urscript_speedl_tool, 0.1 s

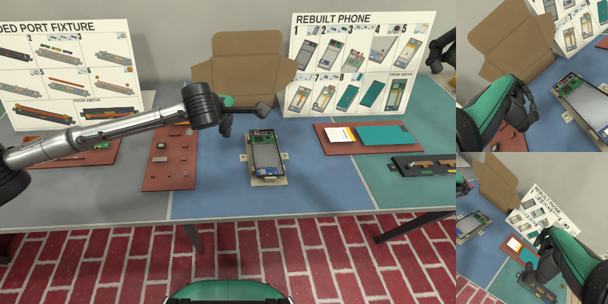R 358 202 294, 0 100 -1, -17 1 98, 24, tips 17 20 106, 16 73 108, 6 44 74, -10 40 66, -21 39 59. L 2 406 387, 11 99 11, -12 12 -99, 0, tips 18 -34 107, 19 -55 108, 6 -43 69, -10 -41 61, -22 -40 55. Base. Head 0 45. Camera 494, 0 80 60, 100 0 0

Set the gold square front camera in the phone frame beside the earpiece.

speedl(in_tool([0.000, 0.000, 0.000, 0.00, 0.00, 0.00]), a=5) # right
rq_move(192) # right
set_thumb([0.000, 0.000, 0.000]) # right
set_index([0.000, 0.000, 0.000]) # right
set_middle([0.000, 0.000, 0.000]) # right
set_ring([0.000, 0.000, 0.000]) # right
set_little([0.000, 0.000, 0.000]) # right
speedl(in_tool([0.261, 0.013, 0.035, 0.12, 0.02, -0.38]), a=5) # left
rq_move(254) # left
set_thumb([0.000, 0.000, 0.000]) # left
set_index([0.000, 0.000, 0.000]) # left
set_middle([0.000, 0.000, 0.000]) # left
set_ring([0.000, 0.000, 0.000]) # left
set_little([0.000, 0.000, 0.000]) # left
set_base([0.000, 0.000, 0.00])
set_head([0.00, 0.00])
